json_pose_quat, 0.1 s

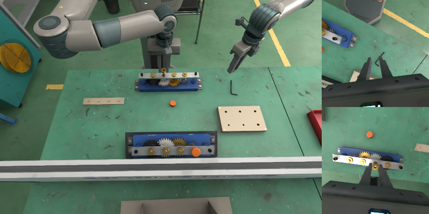R 440 -31 134, 0 -1 -100, -17 -99 1, 25. L 497 303 133, 0 0 -100, -42 91 0, 28. Base. Camera 933 -125 736, -44 7 -90, 18 98 -1
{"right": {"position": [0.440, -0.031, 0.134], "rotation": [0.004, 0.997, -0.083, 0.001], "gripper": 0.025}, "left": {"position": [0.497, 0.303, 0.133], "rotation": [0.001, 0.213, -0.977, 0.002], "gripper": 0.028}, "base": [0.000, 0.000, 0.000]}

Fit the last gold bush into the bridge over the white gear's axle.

{"right": {"position": [0.441, -0.029, 0.126], "rotation": [0.001, 0.997, -0.083, 0.001], "gripper": 0.001}, "left": {"position": [0.499, 0.310, 0.127], "rotation": [0.000, 0.216, -0.976, -0.001]}}
